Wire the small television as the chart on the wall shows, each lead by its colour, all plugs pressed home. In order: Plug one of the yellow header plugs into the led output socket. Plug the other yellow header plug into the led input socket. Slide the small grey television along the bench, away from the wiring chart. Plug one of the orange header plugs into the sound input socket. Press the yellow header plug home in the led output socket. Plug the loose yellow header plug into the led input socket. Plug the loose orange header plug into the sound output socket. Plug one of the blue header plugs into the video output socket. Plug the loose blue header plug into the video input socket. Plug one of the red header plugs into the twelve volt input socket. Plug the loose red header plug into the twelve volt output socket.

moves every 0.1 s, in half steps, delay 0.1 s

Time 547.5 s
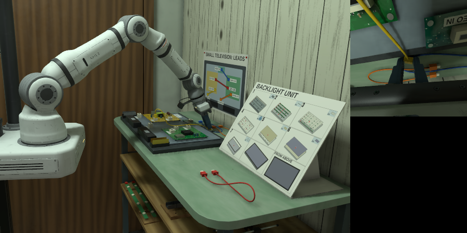C514 R541598614539592510475500597019e458490562

R432438496491482497500
R411438498482466498500
R403444496476454497500
R403454496472446495500
R405460499469444494500
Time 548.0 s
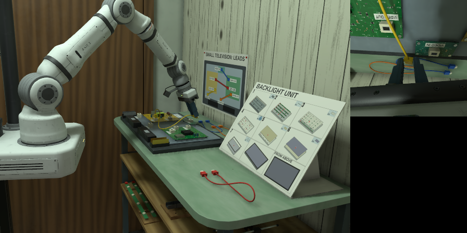C514 R520583613540591508448515584018e443473559

R409466502468442493500
R413470501468442493500
R415474500470440491500
R416476502470440491500
R420478504470440491500
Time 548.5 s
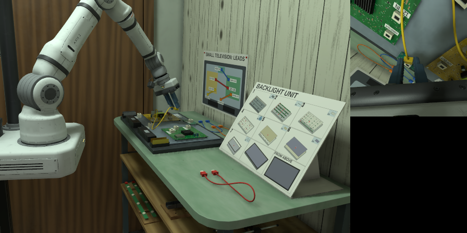C514 R498576614544590505417538540018e428463556

R423478504468440493500
R423480504470440491500
R423482504469440490500
R425482503470440489500
R426484505470438489500
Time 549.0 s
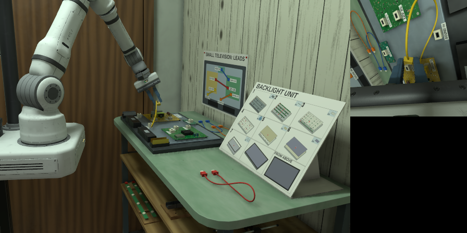C514 R478571615549587506415549482018e416457553

R426486505470438489500
R427486506469438487500
R426488509471440486500
R426488509471440486500
R427490511473438485500
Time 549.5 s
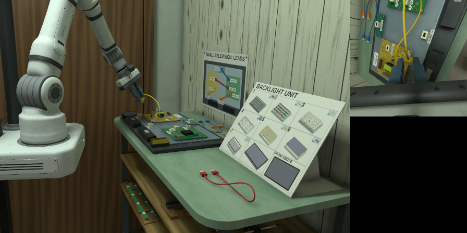C514 R460568617555583511445546430018e405453549

R427490514473438485500
R428494518473440485500
R427494521473440482500
R427500528475440481500
R431504537475440481500
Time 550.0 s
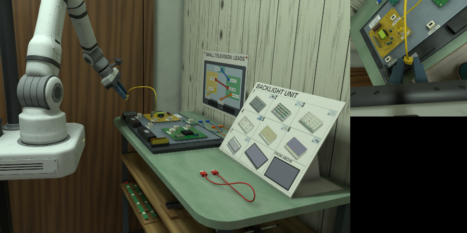C514 R441566622558578523497530405018e397451548

R446514556475444481500
R468526573474448479500
R507538585475458478500
R546548585478468479500
R575548575484484484500
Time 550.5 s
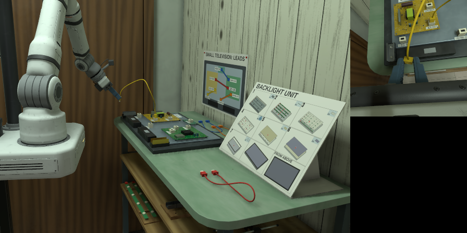C514 R435572638561574530537506407018e395456559

R585542561493498490500
R578532543499506496500
R564526529503508498500
R544516518503508498500
R527508511502506499500
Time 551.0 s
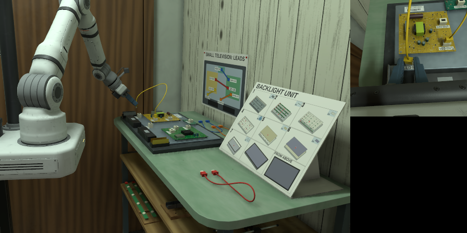C514 R454582650566571526538499407018e404469576

R515502504
hold
hold
hold
hold
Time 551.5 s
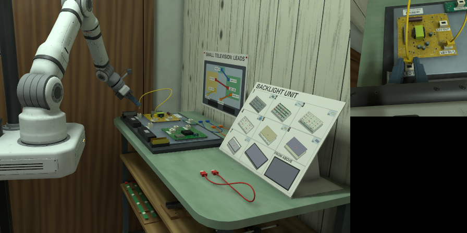C514 R456582651566571525536500407018e405470577

hold
hold
R500506500500494500500
R500512500500488500500
R500516500502486499500
R498514501502486499500
